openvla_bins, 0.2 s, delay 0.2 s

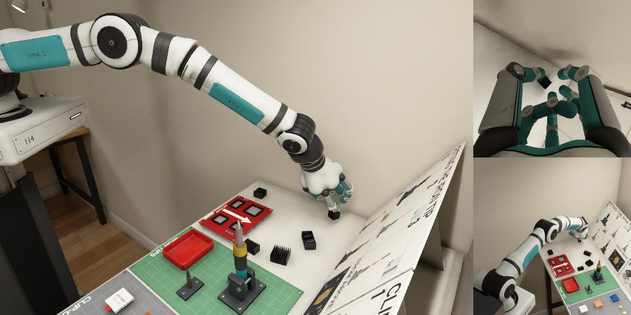R 260 111 781, 51 65 56, 45 36 -82, 33, tips 0 -33 147, 28 -9 147, 12 17 147, -12 17 147, 20 7 93. Base. Camera 1324, -5 -90 -42

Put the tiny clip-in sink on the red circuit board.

129 131 128 128 128 128 54 128 128 128 128 128 128 128 128 128 128 128 128 128 128 128 128 128 128
